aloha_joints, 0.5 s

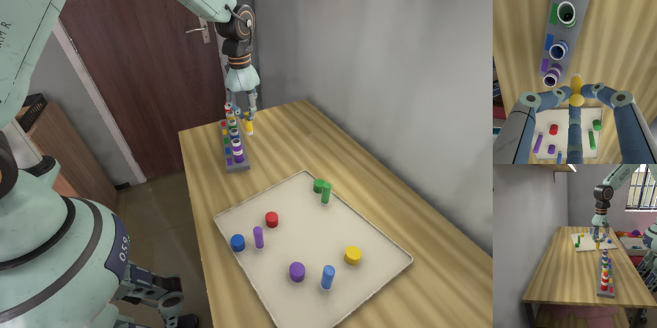R joints -27 37 90 -3 49 49, 491 251 172, 0 0 -100, 94 -35 0, 15, tips 0 -14 146, 16 9 146, -14 8 146. Torso joints 310. Base. Camera 328 -394 551, 16 74 -66, 95 -30 -11
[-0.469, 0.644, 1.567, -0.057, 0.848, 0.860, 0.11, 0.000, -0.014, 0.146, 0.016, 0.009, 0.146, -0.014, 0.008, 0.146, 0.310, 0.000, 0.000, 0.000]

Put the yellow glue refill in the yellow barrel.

[-0.661, 0.742, 1.304, -0.062, 1.020, 1.046, 0.00, 0.000, -0.002, 0.140, 0.001, 0.001, 0.138, 0.002, -0.001, 0.137, 0.310, 0.000, 0.000, 0.000]
